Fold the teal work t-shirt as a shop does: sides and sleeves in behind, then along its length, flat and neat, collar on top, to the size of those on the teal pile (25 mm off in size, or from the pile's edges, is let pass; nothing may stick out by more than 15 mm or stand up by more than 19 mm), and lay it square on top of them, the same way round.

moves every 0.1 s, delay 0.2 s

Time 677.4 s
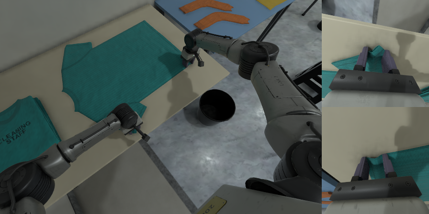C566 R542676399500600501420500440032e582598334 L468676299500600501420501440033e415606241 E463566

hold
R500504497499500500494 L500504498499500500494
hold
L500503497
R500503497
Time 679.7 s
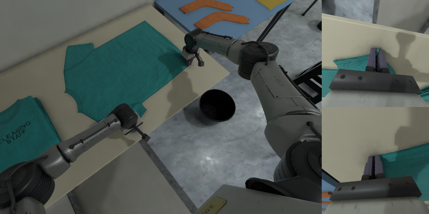C566 R542676399499600500420500440004e581598334 L468676299500600501420501440005e415606241 E463566

R501503497
L500504497
R501504498
hold
hold
hold
R501503498
hold
hold
hold
L500503497
hold
L500504497
hold
R501504498
hold
R501503498
hold
hold
hold
hold
hold
hold
hold
R501504498
hold
R501503498
hold
hold
hold
hold
hold
hold
hold
hold
R501504498
hold
R501503498
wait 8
R501504498
hold
hold
R500502495 L500501496
R499499492 L501499495
R498496488499499499500 L503495493
R497494486 L504492492499499500500
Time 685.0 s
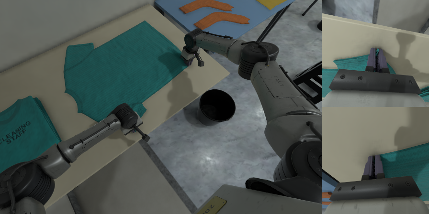C566 R542676398499600500420500440004e582598334 L468676299500600501420501440005e415606241 E463566

R498495485 L504493491
R500497483 L505495490499500500500
R502498482 L506497488
R502498482 L506497487
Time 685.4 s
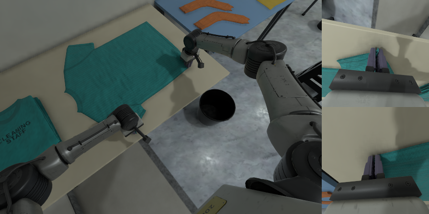C566 R541674393500600500420500440004e587596334 L469674296500600500420500440005e413605240 E463566

R502499482 L506497487
R502499481 L506497487
R503499481500500500500 L506498486
R504499482 L507498485
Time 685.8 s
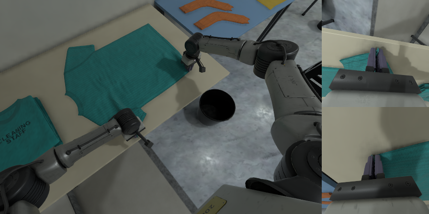C566 R542673386500600500420500440004e594594332 L471672291500600499420500440005e412605239 E463566

R505499481 L506498485
R505499480 L506498485e497498498
R506499480 L506499484
R506499480 L507498484
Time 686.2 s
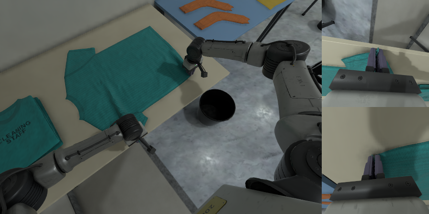C566 R543673378500600500420500440004e600593330 L474671285500600499420500440005e411606237 E463566

R507499480 L507498483
R507500480 L507498482
R507500479 L507499482
R508500479e513492495 L507499482
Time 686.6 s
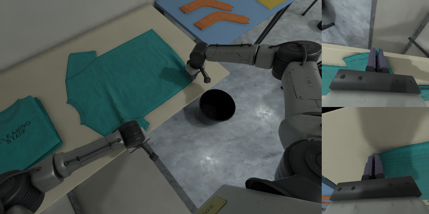C566 R546672369500600500420500440004e607591328 L477670278500600500420500440005e409606236 E463566

R509499479 L507499481
R510499479 L507499480
R510500478 L507499480
R511500477 L508499479
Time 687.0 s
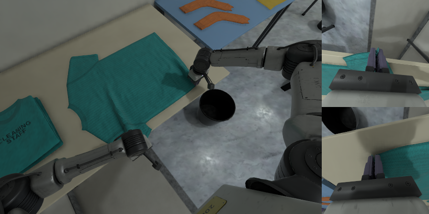C566 R549672361500600500420500440004e612588326 L479670270500600499420500440005e408607233 E463566

R511500477 L508499479e499503497
R512500477 L508499478e499503497
R513500477 L507499477e500504496
R514500477 L508500477e500506495
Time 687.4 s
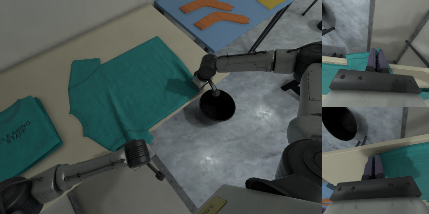C566 R553672351500600500420500440004e618586322 L482669262500600499420500440005e408609232 E463566

R515500476 L508500476
R516500476 L508500476
R516500476 L509500475
R516500476 L509500475
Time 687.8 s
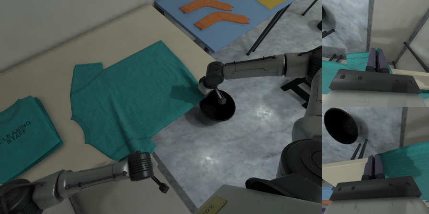C566 R559672342500600500420500440004e624583318 L485669252500600500420500440005e408612230 E463566

R516500477 L508500476
R514500480 L506500479
R511500485 L505500484e502504499
R508500490 L504500488
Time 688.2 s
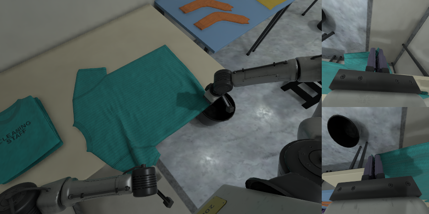C566 R565672332500600500420500440004e630580314 L489669242500600499420500440005e409616227 E463566

R504500495
hold
hold
R500499501 L499496501
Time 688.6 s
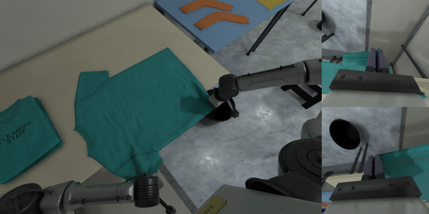C566 R569672327500600500420500440004e633578311 L491669237500600499420500440005e410617227 E463566

R500497501499500499500 L498492502499500499500
R499495502 L497487504498500499500
R498493503498500498500 L496483506498500499500
R498492503497500498500 L495479508498500498500
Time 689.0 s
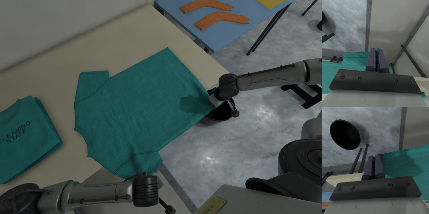C566 R569671327501600499420500440004e633578311 L490667237501600498420500440005e409616227 E463566

R498492503497500498500 L494477509497500498500
R497492503497500498500 L492477510497500498500
R497492504497500498500 L492478511497500498500
R497492504497500498500 L492479512497500497500e491481503
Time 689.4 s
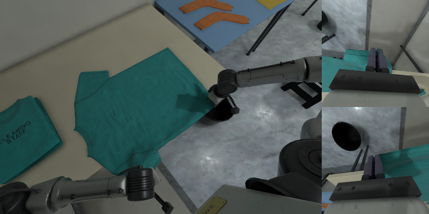C566 R568668328504600495420500440004e632578312 L488658241503600495420499440005e406611228 E463566

R497492504497501498500 L492480512497500497500
R497493504497500497500 L491481513497500498500
R498494504497500497500 L490482513497500498500
R498494504497500497500 L490483514497500497500
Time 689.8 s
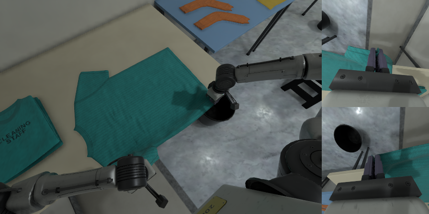C566 R567664330507599491420500440004e631578313 L484649246507599491420500440005e403603229 E463566

R497494504496500497500 L490484514496500497500
R497495504496500497500 L490485515496500497500
R497495505496500497500 L489486517496500497500
R497495505495500496500 L488486518495500497500
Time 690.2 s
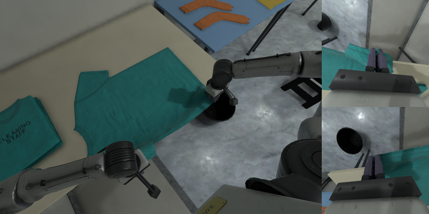C566 R566662332511598485420500440004e630579315 L480642251511598485420500440005e399598229 E463566

R496495505495500496500 L487486518495500496500
R496495505496500497500 L486487519496500496500
R496496504496500497500 L486488518496500497500
R498497504496500497500 L488490517496500497500
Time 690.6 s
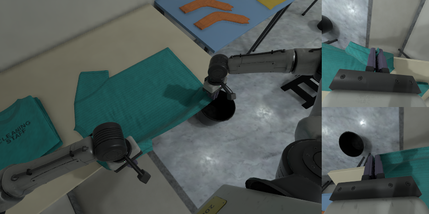C566 R564660334516597479420500440004e626580317 L475636259516596479420500440005e397593228 E463566

R498498504496500497500 L489492516496500498500
R498498503497500498500 L491495513497500498500
R498499502498500498500 L494496509
L497498504
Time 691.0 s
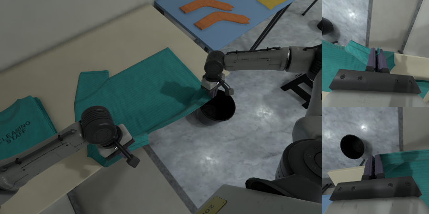C566 R563659335520594474420500440004e624582319 L470632266520594474420500440005e397591228 E463566

hold
hold
hold
B504500500
B517500500
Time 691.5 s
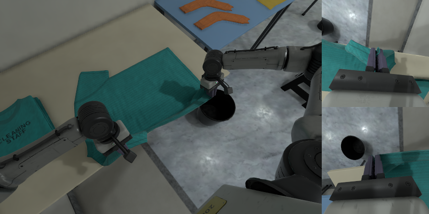C566 R563658336521594473420500440004e622582320 L469632268520594473420500440005e397590228 E463566

B533500500
R497498505 L497499504500500500500 B545500500
B547500500
B539500500
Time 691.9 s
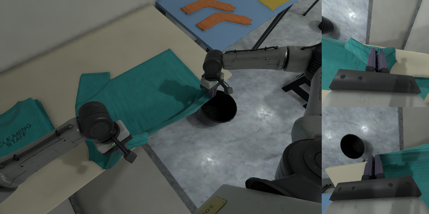C566 R563659335521594473420500440004e624582319 L469632267520594473420500440005e398590227 E463566

B522500500
hold
hold
hold
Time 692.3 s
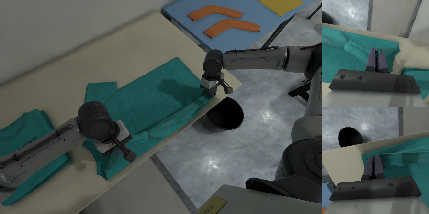C566 R562658336521594473420500440004e623582319 L469632268520594473420500440005e397590228 E463566

hold
L498499502
hold
hold
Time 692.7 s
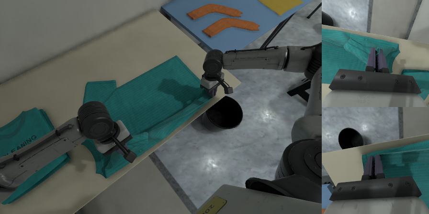C566 R563658336521594473420500440004e623582320 L469632268520594473420500440005e397590228 E463566

hold
hold
hold
hold
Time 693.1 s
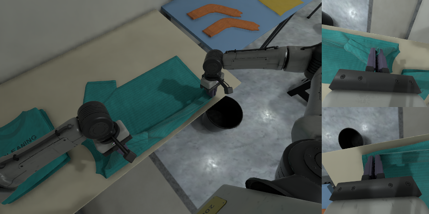C566 R563658336521594473420500440004e622582320 L469632268520594473420500440005e397590228 E463566

hold
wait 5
R500501500499500499500 L499502502499500499500
R500503500498500499500 L497505504498500499500
R500504499497500498500 L495509507497500498500
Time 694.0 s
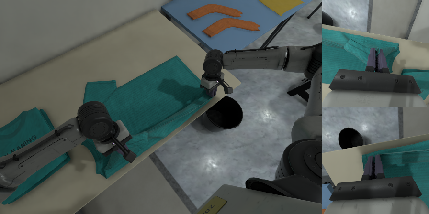C566 R563658336521594473420500440004e622582320 L469632268521594473420500440005e397590228 E463566

R501505499497500497500 L493511509497500497500
R501507499496500497500 L492514511496500496500
R501508499495500496500 L491516513495500496500
R501508499494500496500 L491517513495500496500
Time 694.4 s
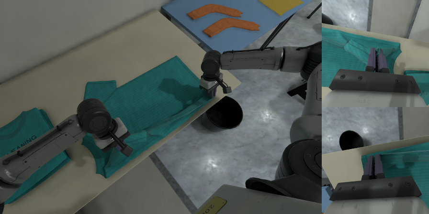C566 R563660336524592469420500440004e621583321 L467636271524592469420500440005e397592228 E463566

R501507500494500496500 L491517513495500496500
R500507500495500496500 L492517513494500496500
R500506500495500496500 L492517513495500497500
R500506501495500496500 L492517513495500497500
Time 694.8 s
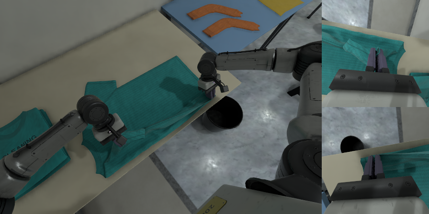C566 R563663335529588461420500440004e617586323 L463643276529587461420501440005e399596229 E463566

R500506501495500496500 L492518512495500496500
R500506500496500496500 L491518512496500497500
R499505501496500497500 L491518512496500497500
R499505502496500497500 L492518512496500497500
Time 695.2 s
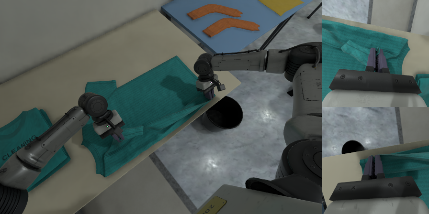C566 R563666336534583455420500440004e613589325 L460650281534583455420500440005e403600232 E463566

R498505503496500497500 L493518512496500497500
R498505503496500497500 L492518512497500497500
R498505503496500497500 L492519511497500497500
R498505504496500497500 L492519511496500497500
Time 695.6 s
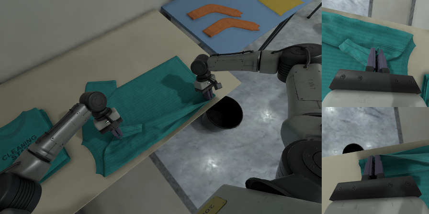C566 R563668336537578450420500440004e610592326 L456657286537578450420500440005e408604235 E463566

R497504504496500497500 L493518511496500498500
R497503505496500497500 L493517510497500498500
R497503504497500497500 L494515508497500498500
R498503503498500498500 L496512506498500498500
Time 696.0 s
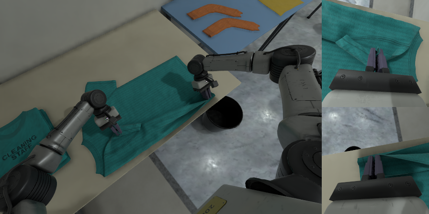C566 R562670338540574446420500440004e605595328 L453665291541574446420500440005e414608240 E463566

R499502502 L497508505498500499500
R499501501499500500500 L498504502
R499500500
hold
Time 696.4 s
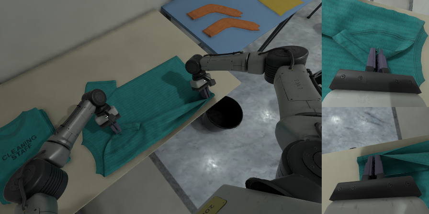C566 R561671339542571444420500440004e602596329 L451670294543570443420500440005e420610243 E463566

R500500500
hold
R500499500501500500500 L502496498501500501500
R500497500502500501500 L503491495502500502500
R500494499503500503500 L506485492503500502500e482491490
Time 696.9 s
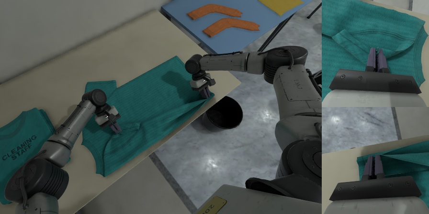C566 R561671339542571443420500440004e601597329 L451670294542571443420500440005e421610243 E463566

R501493498505500504500 L508480488504500503500
R502492497506499504500 L511476485506500504500
R503492496506500504500 L512475482506500504500
R504492495506500504500 L513475480506500504500
